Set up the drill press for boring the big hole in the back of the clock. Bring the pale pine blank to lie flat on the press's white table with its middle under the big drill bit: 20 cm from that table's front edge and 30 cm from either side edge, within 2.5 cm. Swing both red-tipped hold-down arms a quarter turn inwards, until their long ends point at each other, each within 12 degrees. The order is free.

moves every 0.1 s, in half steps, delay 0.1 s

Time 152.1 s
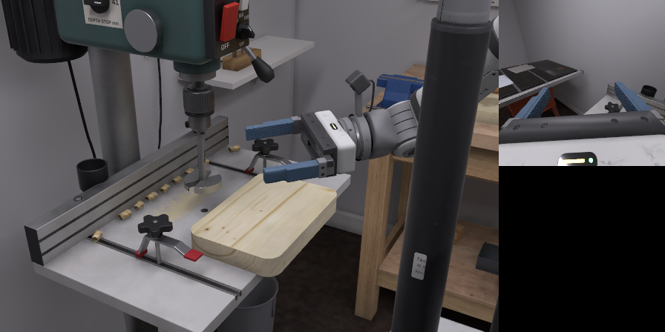C526 R502586435402506480480490597110e597519391

hold
R503504503507500498500
R507510506516500496500
R515520514533498492500
R523532522551496486500
R530542528565492479500
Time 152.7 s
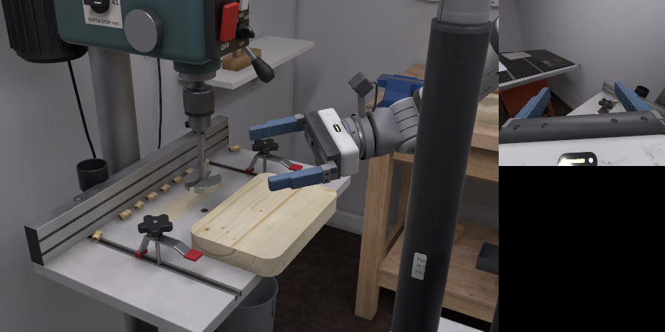C526 R505591438403516482477469592110e598519390

R535548532574488476500
R539550535577482474500
R539552535577478472500
R539552535575474472500
R539550535573468471500
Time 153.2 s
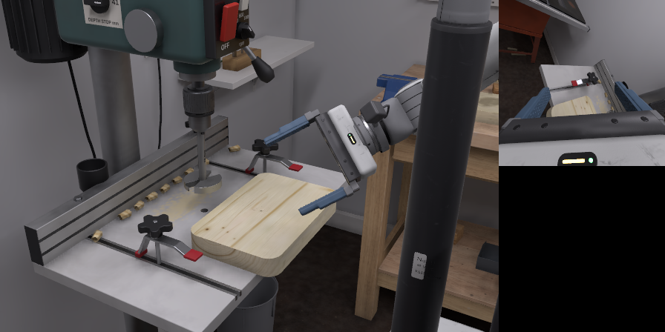C526 R515604446413549489452426548110e599520387

R541548535570464468500
R541550535568462468500
R541548535564458467500
R543548536561454464500
R542548538559452461500
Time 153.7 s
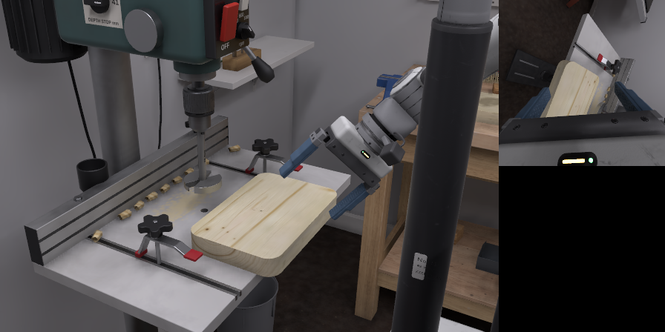C526 R526617456435576500426436479110e598519389

R543548536555448460500
R541546535550446459500
R540548537546446458500
R532552535539448460500
R523556533531454467500
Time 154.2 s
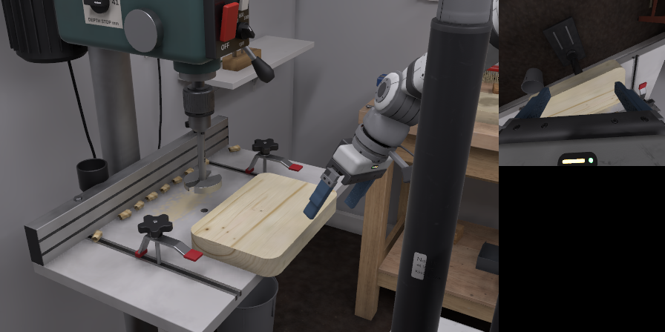C526 R536631466463592513436485424110e595520395

R510550525520468476500
R502540517510484486500
R498524508
R497510503500500498500
hold
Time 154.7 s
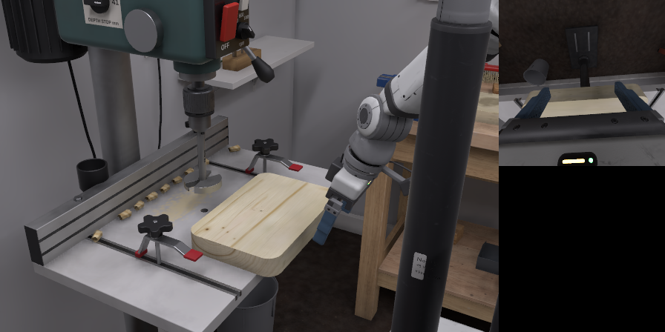C526 R537640470472595517448500414110e589521403

hold
R500500500
R495510503
R488520507501500502500
R476530512
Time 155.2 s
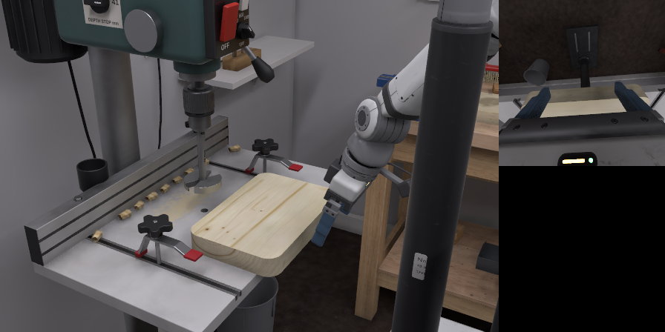C526 R536642470472594517448500415110e588521405

R471532517
R467522523501498502500
R464510526501496502500
R461502531501492502500
R455500538501490502500
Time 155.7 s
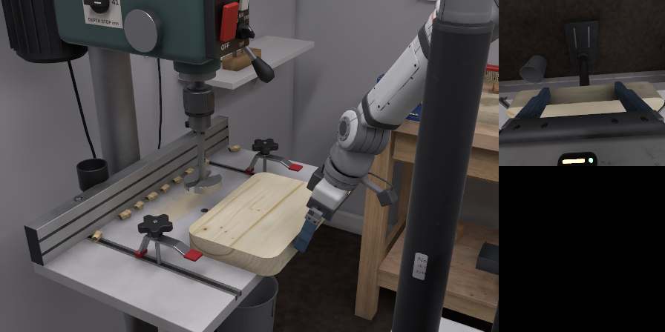C526 R527646476470594517451500413110e581524414

R451502537501490502500
R448502532501492502500
R447500528501496502500
R448498526501498502500
R448498524501502502500
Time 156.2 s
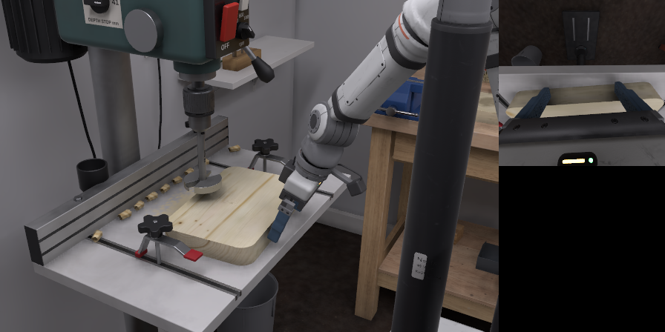C526 R514647485468593516456500410110e574528422

R447500524501504502500
R443500521501508504500
R446500517501510504500
R455500513501510502500
R466500510502508500500
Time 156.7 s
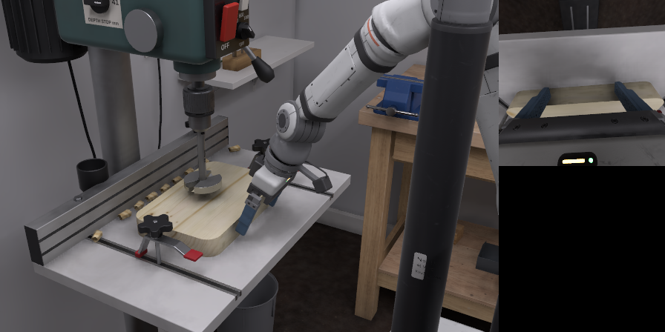C526 R501647490467592519449500414110e566532426

R482498506
R493498502
hold
hold
R501492490
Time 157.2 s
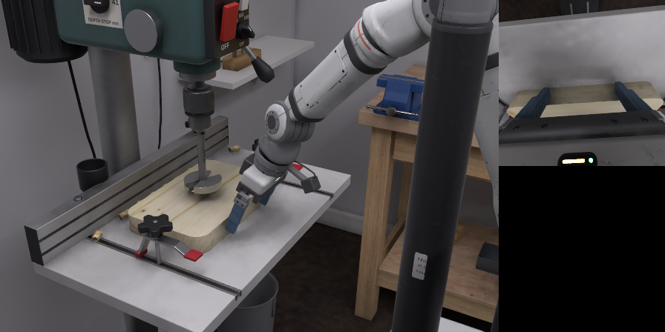C526 R498646491467592520448500415110e565532426

R503482478
R500470459498500500500
R494464443499502498500
R479466427499502498500
R463470418499500498500
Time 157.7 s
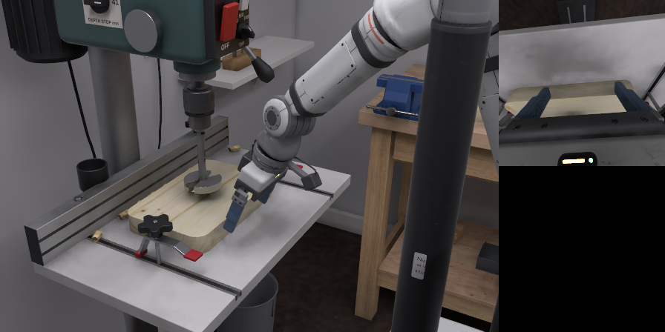C526 R497639479468593520447500415110e569528417

R454476414
R448482412497500497500
R447486410
R444492411
R444496411498498500500
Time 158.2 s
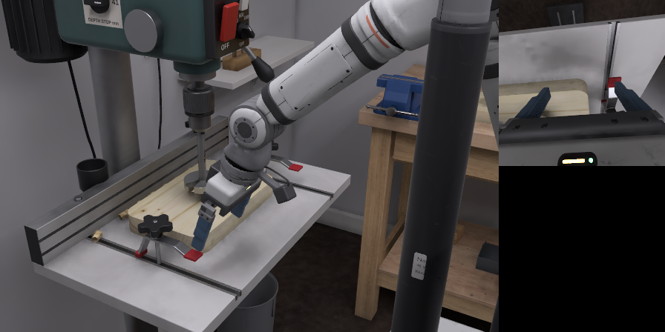C526 R483635455470594519447500415110e567526407

R444498411499498498500
R446500412497500497500
R445500416
R452502430
R458504448
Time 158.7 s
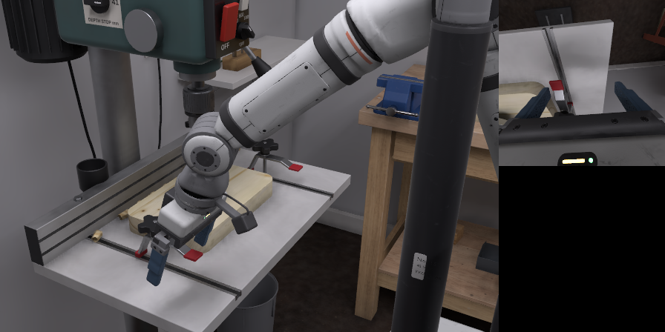C526 R469635433472594518447500415110e559528401

R461512474498498500500
R464520495
R470522511
R480516515500500500500
R489508512
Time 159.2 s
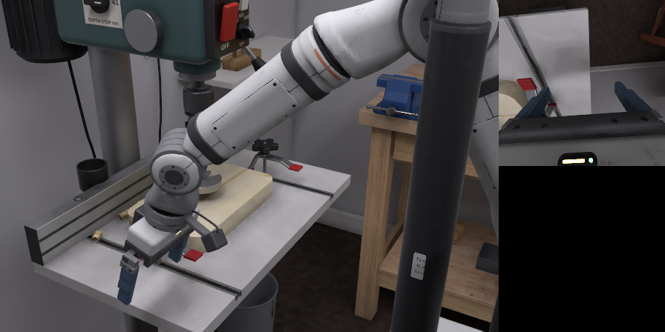C526 R460639432472595517448500415110e551532402

hold
hold
hold
hold
R508500508
R516498519
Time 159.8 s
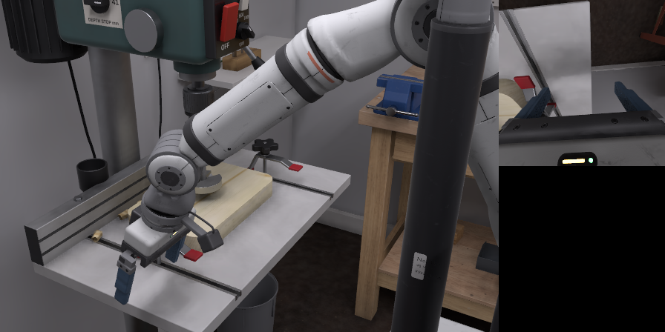C526 R460639432472595517448500415110e551532403

R521498530
R522498536501500502500
R519500546
R519500563
R508500572504502501500
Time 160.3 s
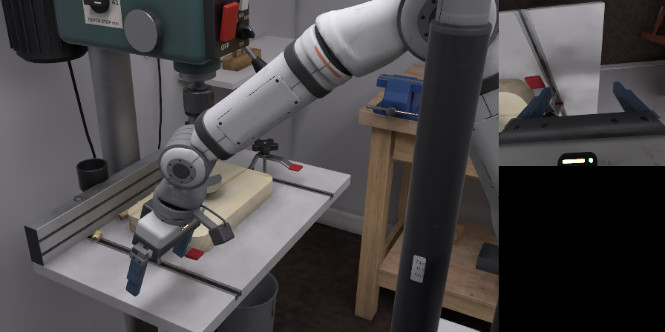C526 R464639438471594516448498415105e554531405

R492500570506500501500
R480500561
R474500555507496504500
R467500547
R463500540
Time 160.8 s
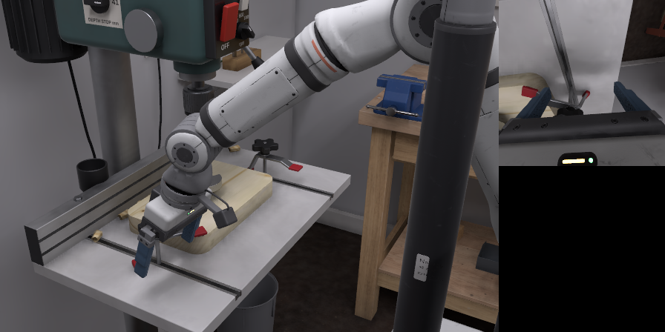C526 R464639449472594517444499417108e551533410

R460500535
R459498531
R465498522
hold
hold
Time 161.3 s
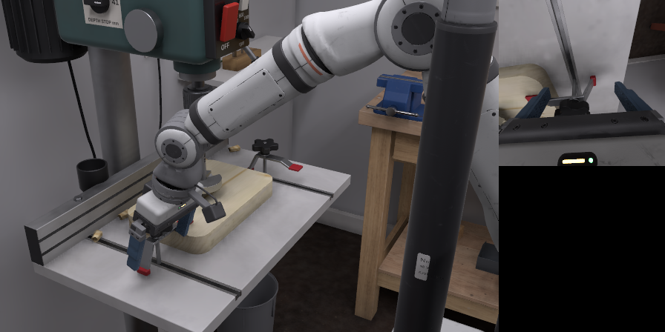C526 R461639452474595518442500418110e548535411

R485494509
R501492502
R527486492
R555482485
R572484494
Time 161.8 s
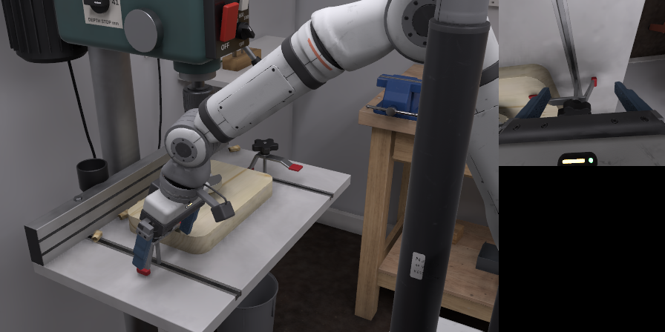C526 R467637451470594519446500416110e555531409

R572490516
R573492545
R576492565
R573492577
R569496584
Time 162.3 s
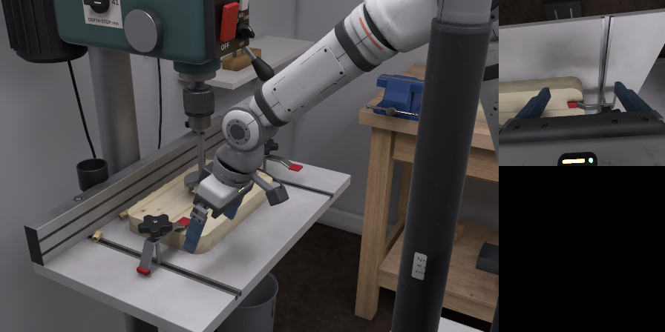C526 R487635463469593519448500415110e567526410

R564498589
R561498592
R558500595
R558500595
R556500595502500500500
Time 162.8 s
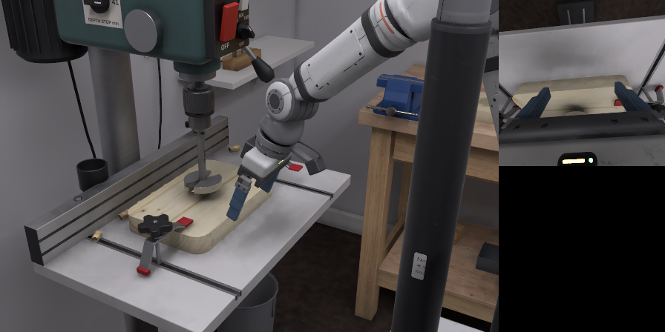C526 R503634487469593518448499415110e572528419

R556500595
R557500593
R556500595
R556500595
R557500593
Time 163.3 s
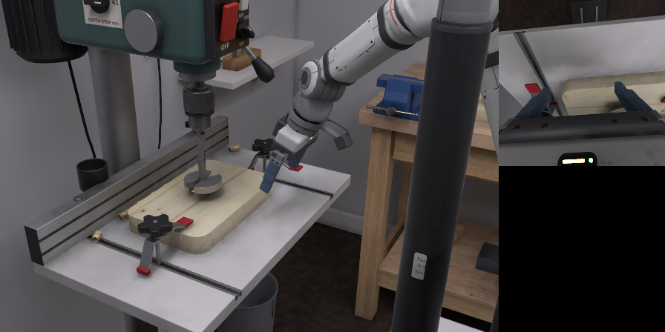C526 R518634512468593519448499414110e575532432

R557500593
R556500595
R556502595
R555502590
R548502580502502500500
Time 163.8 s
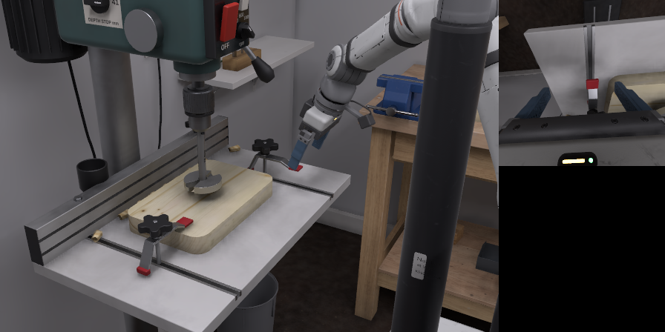C526 R533635537468593519448500414110e578540447

R534502569
R509510552502500500500
R488518538
R478522523
R476518512
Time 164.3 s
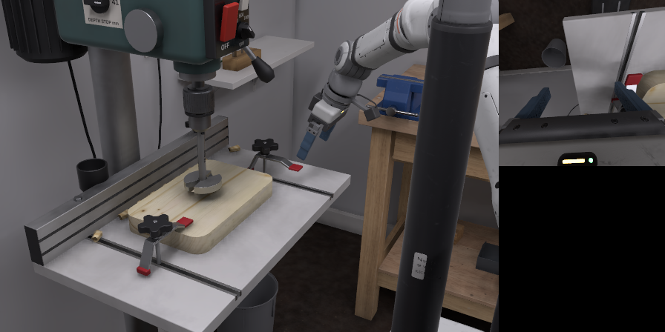C526 R535638550468593519448500415110e578548457

R484510506
hold
R498498500
hold
hold
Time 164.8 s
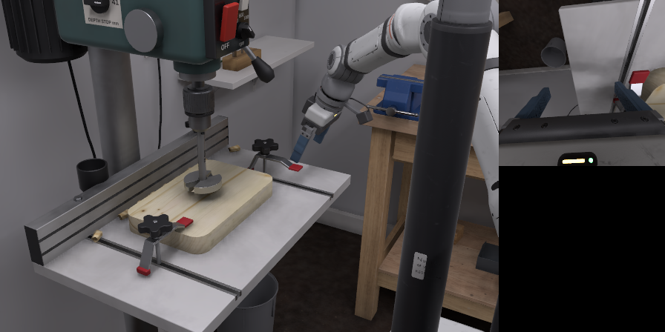C526 R533639551468593520448500415110e577549458

hold
R494500490
R487500478
R479498468
R476498465501500502500
R465498460
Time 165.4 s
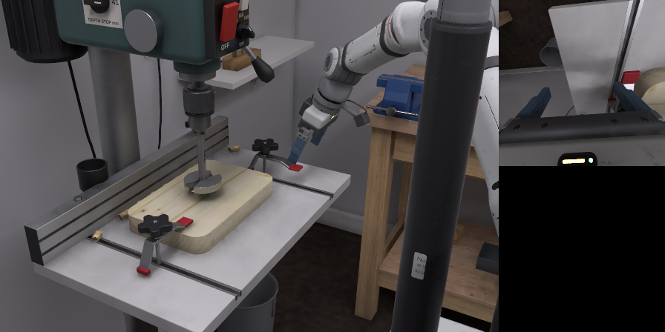C526 R531639548468593521448501415106e576546454

R450498454
R439498464497500503500
R434500477499500506500
R436500492
R439500503500506508500
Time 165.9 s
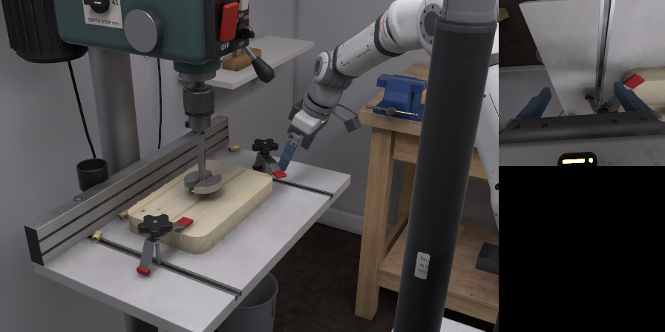C526 R522639540468592520451502413108e572545451

R446498511
R452498519
R457496522
R461496525
hold
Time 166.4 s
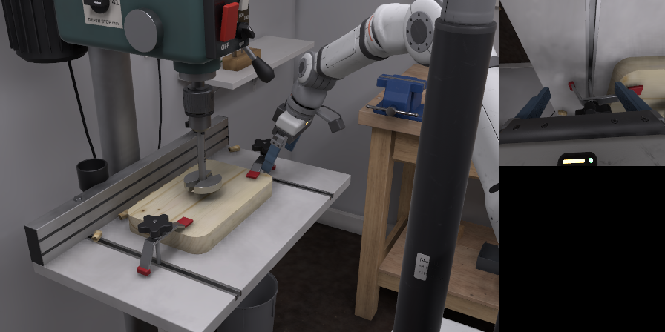C526 R515640541467593518453500412110e569548454

R478494521
hold
hold
R493492513
R507488504503514505500
